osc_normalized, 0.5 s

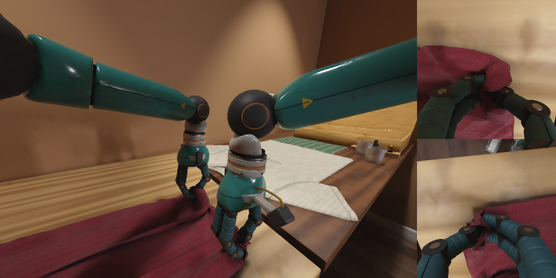R 404 -51 37, -3 6 -100, -48 88 6, 0, tips 0 -11 144, 12 2 145, -12 3 145. L 555 47 39, -3 5 -100, 46 -88 -6, 0, tips 0 11 145, 12 -5 146, -12 -4 146. Base. Head 0 14. Camera 202 0 287, 97 0 -24, 0 -100 0

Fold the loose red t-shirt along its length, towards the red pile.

[-0.020, 0.021, 0.129, 0.000, 0.000, 0.000, 1.00, 0.000, 0.000, 0.000, 0.000, 0.000, 0.000, 0.000, 0.000, 0.000, -0.002, 0.021, 0.128, 0.000, 0.000, 0.000, 1.00, 0.000, 0.000, 0.000, 0.000, 0.000, 0.000, 0.000, 0.000, 0.000, 0.000, 0.000, 0.000, 0.000, 0.000]
